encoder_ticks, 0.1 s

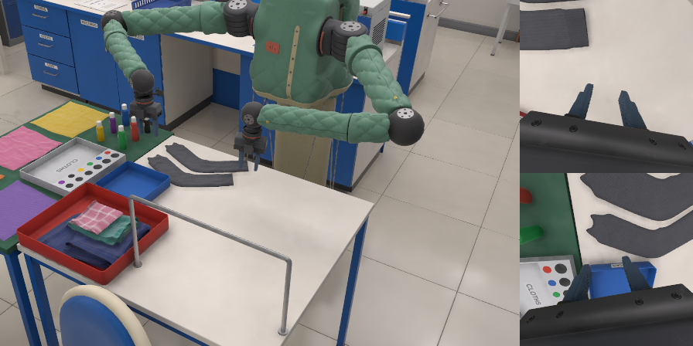R joints 71 69 -82 125 80 -83 45, 604 -333 153, 1 5 -100, -19 98 5, 52. L joints 81 45 -96 128 75 -81 103, 578 96 136, 3 -5 -100, -32 95 -5, 44. Torso joints 728. Base. Camera 2056 918 1242, -74 -39 -56, -49 87 4
2859,2837,1112,3476,2956,1107,2562,52,2967,2557,954,3499,2905,1125,3219,44,728,0,0,2048

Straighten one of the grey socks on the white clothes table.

2834,2852,1107,3493,2932,1135,2663,47,2948,2519,949,3500,2874,1133,3311,44,728,0,0,2048
